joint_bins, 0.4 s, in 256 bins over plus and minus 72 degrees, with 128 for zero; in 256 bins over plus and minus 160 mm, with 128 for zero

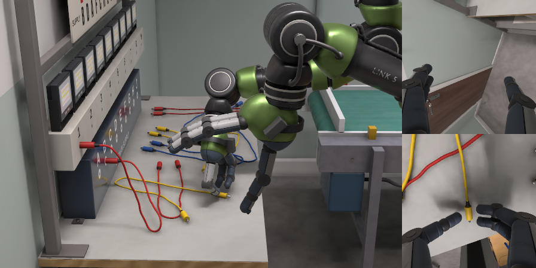R joints 4 -10 90 39 -74 100, 387 -174 15, -9 0 -100, -37 -93 3, 23, tips 0 -20 130, 12 20 131, -12 19 130. L joints 6 -25 140 0 -109 0, 389 252 260, 71 7 -70, -70 -7 -71, 126, tips 0 75 145, 12 -74 147, -12 -74 147. Torso joints 733. Base. Camera 367 1064 645, 5 -93 -37, -100 -4 -2

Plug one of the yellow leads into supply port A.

128 130 122 129 131 125 27 128 132 127 128 124 128 128 123 128 128 128 128 128 128 128 255 128 128 128 128 128 128 128 128 128 128 128 128 128
